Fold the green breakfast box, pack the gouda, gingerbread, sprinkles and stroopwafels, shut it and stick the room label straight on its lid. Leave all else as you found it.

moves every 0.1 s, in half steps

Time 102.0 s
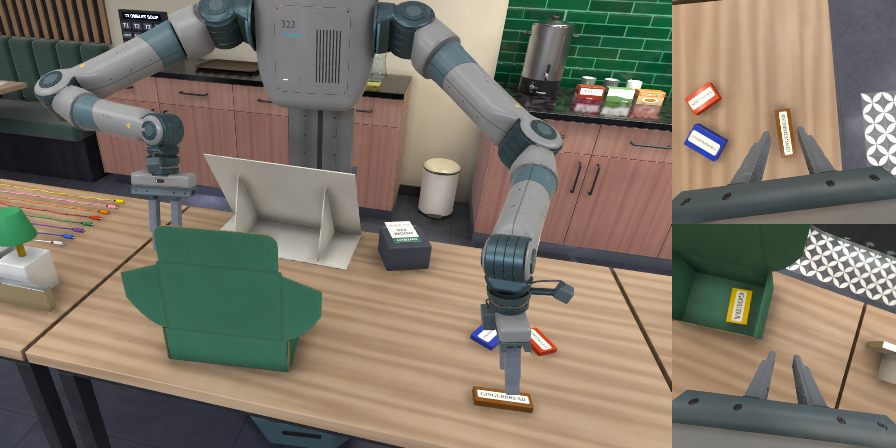C529 R410646475498597475400499504032e339576537 L589667404521598497485500401050e606580483

hold
L498498501
L496498501
hold
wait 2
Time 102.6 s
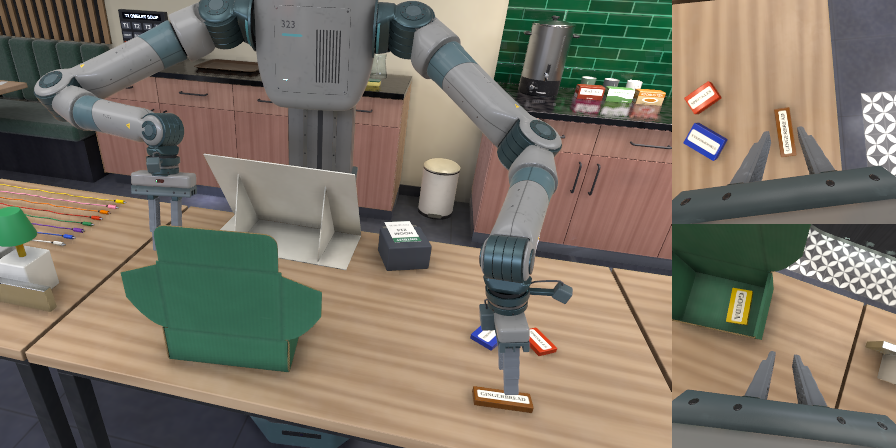C529 R410646475498597475400499504032e339576537 L588667404521598497485501401050e605580483

hold
L501512502
L500530500
L500552500
L500562500500500500497
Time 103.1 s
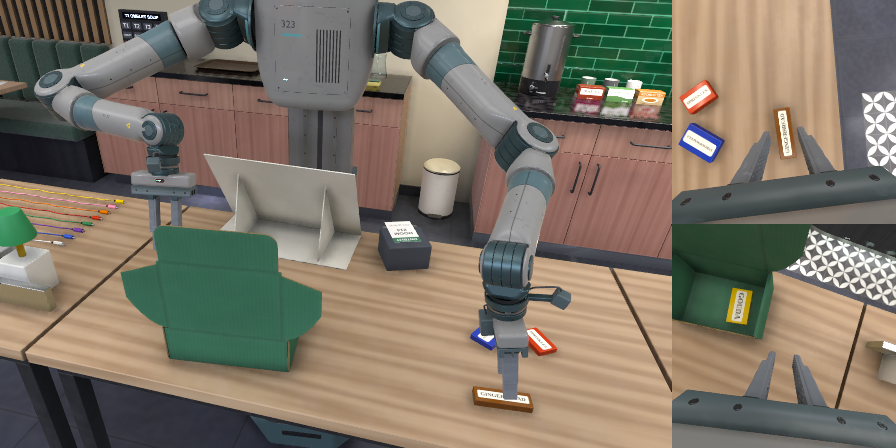C529 R410646475498597475400499504032e339576537 L588671404521598498485501401050e604582482

L500558500500500500496
L503546503
L500528503500500500497
hold
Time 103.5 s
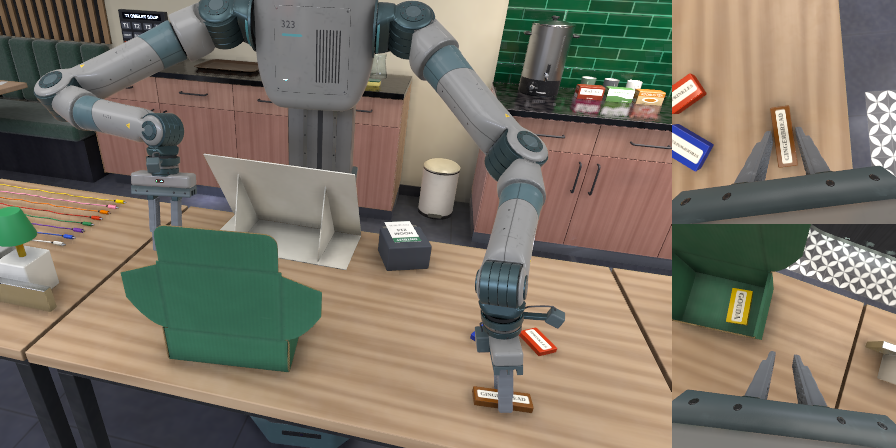C529 R410646475498597475400499504032e339576537 L588679404521598498485501401043e599586482

L500502503497500500497
hold
L500498503500500500497
L501498502500500500500
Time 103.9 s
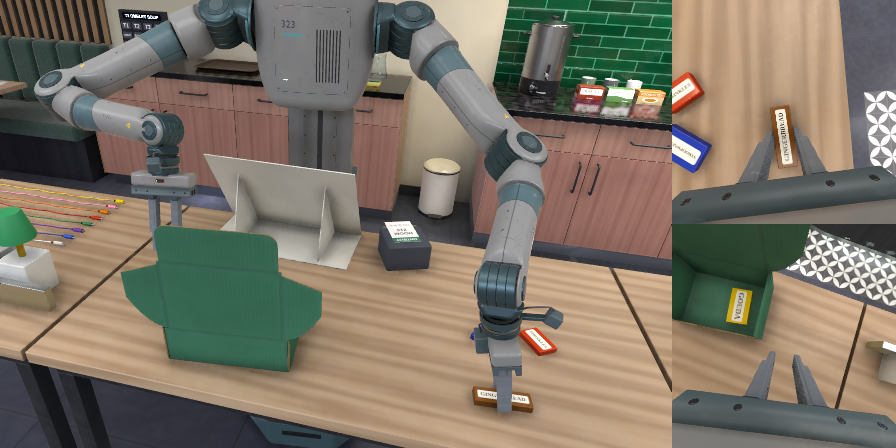C529 R410646475498597475400499504032e339576537 L588680404521598497485500401037e600586482

L501498502500500500497
hold
hold
L498450504
